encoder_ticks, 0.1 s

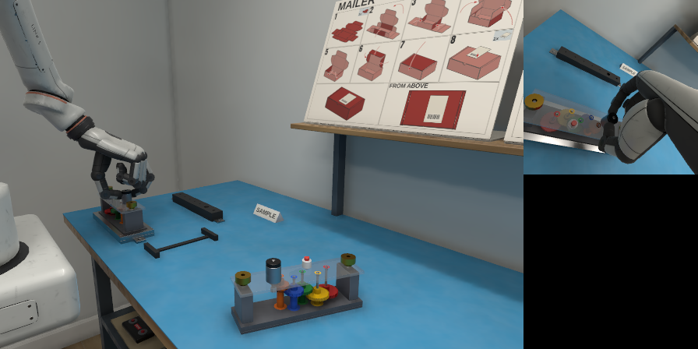R joints -60 14 131 -75 51 111, 398 322 85, 3 -1 -100, 96 -26 3, 7, tips 25 46 154, 28 85 157, 9 64 89, -15 60 80, -31 59 73. Torso joints 528. Base. Camera 93 -605 361, 61 76 -23, 78 -62 -1
1366,2202,3537,1193,2624,3315,7,25,46,154,28,85,157,9,64,89,-15,60,80,-31,59,73,528,0,0,2048

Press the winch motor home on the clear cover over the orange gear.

1368,2212,3536,1187,2619,3327,0,28,64,146,29,66,147,9,63,89,-15,61,79,-30,59,73,528,0,0,2048
